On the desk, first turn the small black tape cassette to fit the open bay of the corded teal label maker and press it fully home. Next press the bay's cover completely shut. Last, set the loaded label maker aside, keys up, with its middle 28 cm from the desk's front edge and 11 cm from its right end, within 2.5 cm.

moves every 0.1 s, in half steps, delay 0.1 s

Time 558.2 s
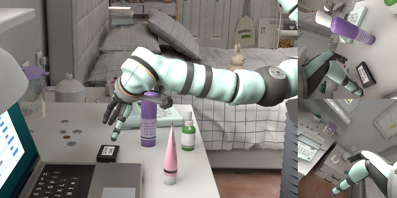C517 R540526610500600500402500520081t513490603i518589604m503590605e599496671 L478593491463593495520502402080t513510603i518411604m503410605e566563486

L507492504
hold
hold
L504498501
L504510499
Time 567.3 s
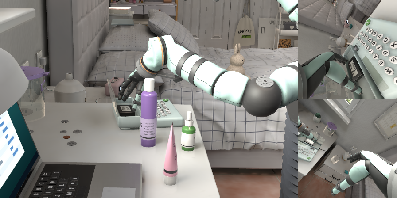C517 R540526610500600500402500520081t513490603i518589604m503590605e599496671 L486596550465593488539503408080t512507604i517414605m503414605e565571491

L505516495
L502516501i501500500
L503510503
L502506501i501500500
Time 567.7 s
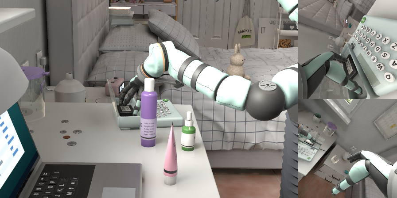C517 R540526610500600500402500520081t513490603i518589604m503590605e599496671 L486600549464593488539503408080t512507604i517414605m503414605e566573490

hold
Li502500500
Li503500500
L501494502496504501500
L499478504495508503500
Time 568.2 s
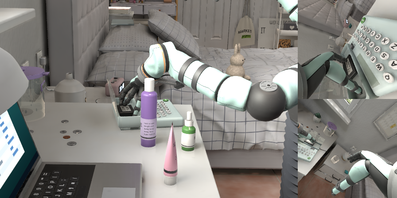C517 R540526610500600500402500520081t513490603i518589604m503590605e599496671 L486600549464593489539504408080t512507604i516414605m503414605e566573489

L499450511495512505500i503499499
L498418515496518509500i500498499
L488408516495522514500
L469414514494522518500
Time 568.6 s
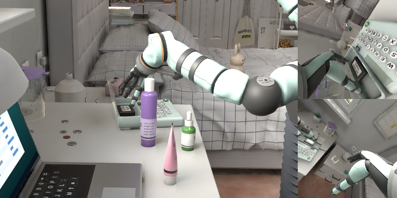C517 R540526610500600500402500520081t513490603i518589604m503590605e599496671 L485590551459591490529503404078t512507604i519417606m503414605e564569491

L447436510495516520500i499496499
L429464504496506518500
L432494499496502516500
L450520499497500511500
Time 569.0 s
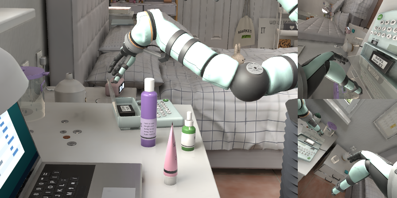C517 R540526610500600500402500520081t513490603i518589604m503590605e599496671 L473577553447584493518502402080t512507604i518415606m503414605e558564500

L479532499
L509532502
L533520506501500498500
L548506508500500494500
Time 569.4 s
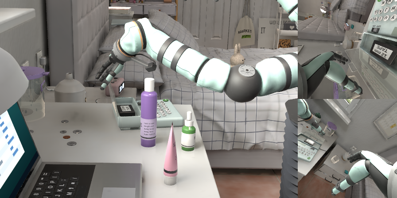C517 R540526610500600500402500520081t513490603i518589604m503590605e599496671 L467583553443582492517502402080t512507604i518414605m503414605e557567503

L553500511501500489500
L551504511503500487500i501501500
L548508510502500485500
L546514509502500485500
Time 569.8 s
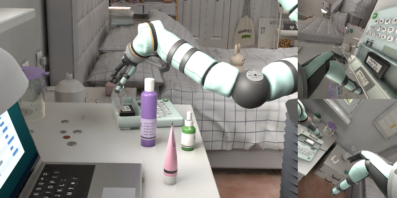C517 R540526610500600500402500520081t513490603i518589604m503590605e599496671 L479585555450586493518502402080t512507604i518415605m503414605e561569496

L540522510504500484500i500499500
L533530508504500484500
L524534504503500487500
L515530502501500489500
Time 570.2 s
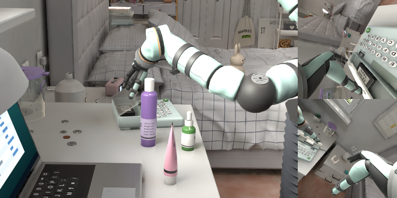C517 R540526610500600500402500520081t513490603i518589604m503590605e599496671 L486590557459591495518503402080t512507604i518413605m503414605e562570494

L509528504
L507526502501500496500
L506524500501500496500t501500500
L502528501
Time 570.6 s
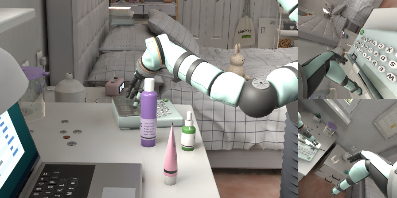C517 R540526610500600500402500520081t513490603i518589604m503590605e599496671 L489597557464593496518503402080t509507604i516413605m503414605e563573494

L500528500499502496500
Lt507499501i503501500
Lt509499501
L498526499499500498500t511498501m501499500
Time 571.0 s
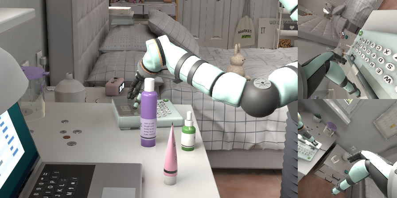C517 R541526611500600500402500520081t513490603i518589604m503590605e599496671 L490597557465594496518503402080t506508603i513413604m503414605e563574494

Lt512498501i506502501
Lt513497502
L498516499t515497502i507503502
L498498499t516497502
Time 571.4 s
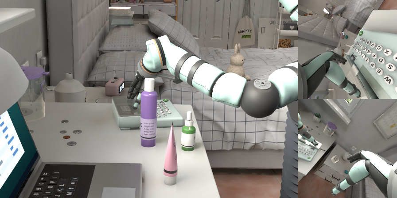C517 R541526611500600500402500520081t513490603i518589604m503590605e599496671 L490597557465593496518503402080t506509603i514413604m503414605e563574494

L508476500t516497501i507503501
L529454501499502502500t513496501i506504501
L559450503500504508500t499497501i500501500m500501500
L593472507499506513500t492502500i497496499m499500500
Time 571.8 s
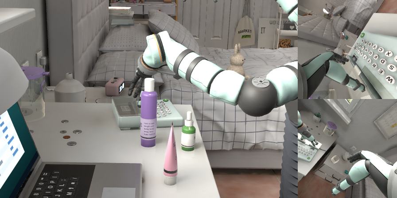C517 R540526610501600500402500520081t513490603i518589604m503590605e599496671 L493592557464593496517502402076t522505605i521419607m504414605e565570489

L610494508497506513500t491502499
L612502508497508513500
L607510507499508513500
L601518507499506513500t499501500m501500500
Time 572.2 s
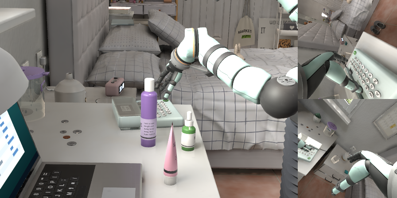C517 R540526610500600500402500520081t513490603i518589604m503590605e599496671 L513590559455589496513502401080t513507604i518415605m503414605e574568479

L578534506498506509500
L540554504499504504500
L510560499e515550502
L499550498
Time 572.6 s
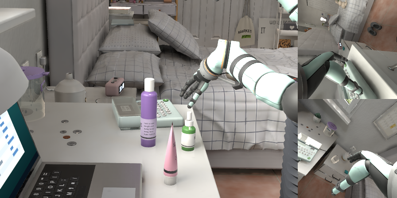C517 R540526610500600500402500520081t513490603i518589604m503590605e599496671 L529598559448586497509502400080t512508604i518414605m504414605e583570472

L498532501
hold
hold
hold
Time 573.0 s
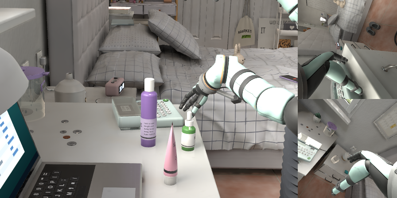C517 R540526610500600500402500520081t513490603i518589604m503590605e599496671 L528606559449586498509502400080t512508604i518414605m504414605e584576473

hold
L491498498
L480498495500502500500
L471498491500510500500
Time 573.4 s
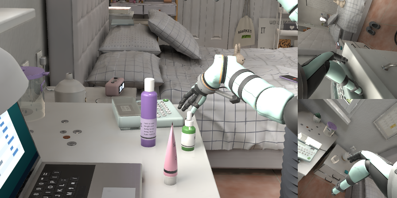C517 R540526610500600500402500520081t513490603i518589604m503590605e599496671 L527606559449586498508502400080t512508604i518414605m504414605e584576473

L463498487500518500500
L454496483498524501500
L444496482498528501500
L433498491501528502500t497499500
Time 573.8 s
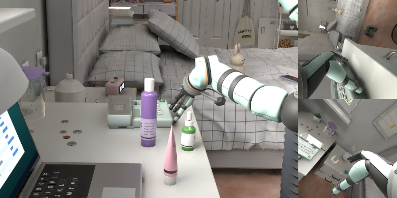C517 R540526610500600500402500520081t513490603i518589604m503590605e599496671 L517606556449586505494502400080t515508604i518414605m504414605e582574474

L428496500501526502500
L423496514501516502500t496499500m499500500
L424496526t496499500
L441496526498500501500
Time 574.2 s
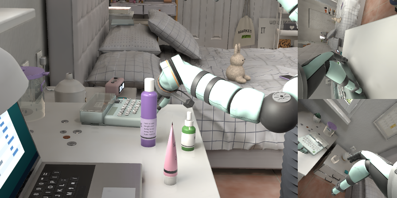C517 R540526610500600500402500520081t513490603i518589604m503590605e599496671 L498606558450586514478503402080t513508604i518414605m504414605e570578487

L461496518
L482496509t499499500
hold
hold
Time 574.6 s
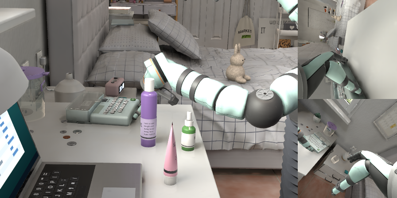C517 R540526610500600500402500520081t513490603i518589604m503590605e599496671 L493606560451586513478502402080t512507604i518414605m503414605e566578492

hold
Lt501500500
hold
L514492498
L528484497
L536466497t500501500
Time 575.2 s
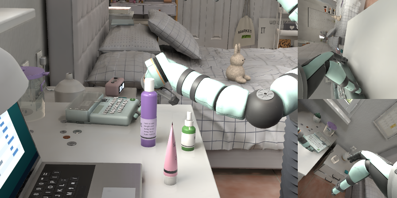C517 R540526610500600500402500520081t513490603i518589604m503590605e599496671 L494606560450586513479502402080t512507604i518414605m503414605e567578491

L538446496
L532428498
L524418498
L520422499
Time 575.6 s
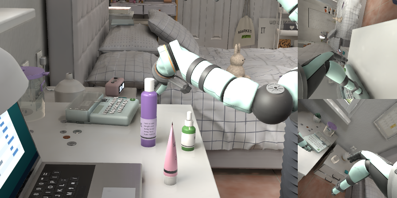C517 R540526610500600500402500520081t513490603i518589604m503590605e599496671 L501595559450586513479502402080t512508604i518414605m503414605e569572485

L518430499
L514446498
L510464499
L506482500
